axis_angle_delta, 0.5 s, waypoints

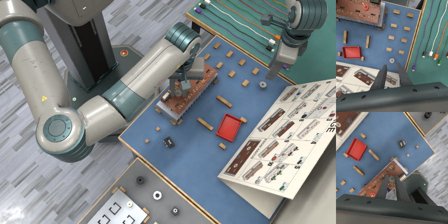R 520 -60 95, 0 0 -100, -79 -62 0, 24. L 707 188 112, 0 0 -100, -35 94 0, 36. Base. Camera 767 -409 920, -25 31 -92, 76 65 0

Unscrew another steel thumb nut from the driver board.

right position: 0.0 0.0 0.0; rotation: 0.00 0.01 1.00 68.7; gripper: 0.0
left position: 0.0 0.0 0.0; rotation: 0.43 -0.90 -0.10 0.1
base: 0.0 0.0 0.0
